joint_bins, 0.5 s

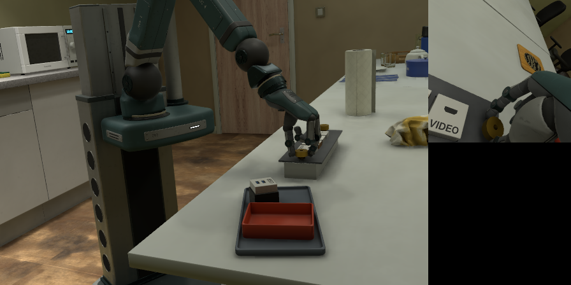R joints -10 21 117 5 0, 583 103 59, 0 0 -100, 99 16 0, 7, tips 4 30 124, 27 60 126, 7 44 70. Torso joints 470. Base. Camera 1216 -566 318, -80 55 -24, 58 81 -8

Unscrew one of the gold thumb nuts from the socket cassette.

128 128 128 128 128 26 123 116 129 131 139 130 128 128 128 128 128 128 128
